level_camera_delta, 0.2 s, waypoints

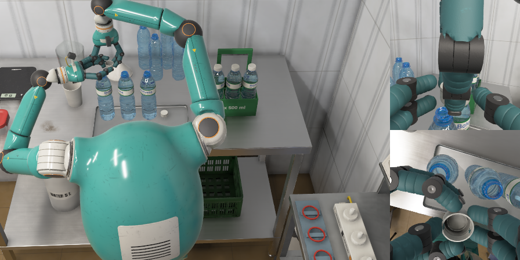R -284 1081 1404, -1 100 -1, 92 1 38, 23, tips 0 -19 145, 12 20 146, -12 21 146. L -290 1090 1402, 93 -1 38, 38 -1 -93, 36, tips 0 27 145, 12 -26 147, -12 -26 147. Base. Camera 1384, 2 71 70, 100 -3 0

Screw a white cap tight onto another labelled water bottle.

R500500500500500500486t500512496i500490497m500488496 L500500500501500500475t500487497i500510498m500509498 B500500500
